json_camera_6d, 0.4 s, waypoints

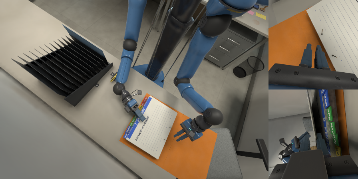R 45 172 698, 61 78 -10, -22 29 93, 22. L 241 264 660, -47 65 60, -45 -76 47, 13. Base. Camera 760, 11 -37 -92
{"right": {"position": [0.045, 0.172, 0.698], "rotation": [-0.758, 0.546, -0.357, -0.225, 0.295, 0.929], "gripper": 0.022}, "left": {"position": [0.241, 0.264, 0.660], "rotation": [-0.758, 0.046, -0.650, -0.448, -0.761, 0.470], "gripper": 0.013}, "base": [0.000, 0.000, 0.000]}

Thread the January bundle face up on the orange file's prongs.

{"right": {"position": [0.046, 0.171, 0.699], "rotation": [-0.752, 0.537, -0.382, -0.285, 0.258, 0.923], "gripper": 0.022}, "left": {"position": [0.241, 0.263, 0.660], "rotation": [-0.758, 0.046, -0.650, -0.448, -0.761, 0.470], "gripper": 0.013}, "base": [0.000, 0.000, 0.000]}
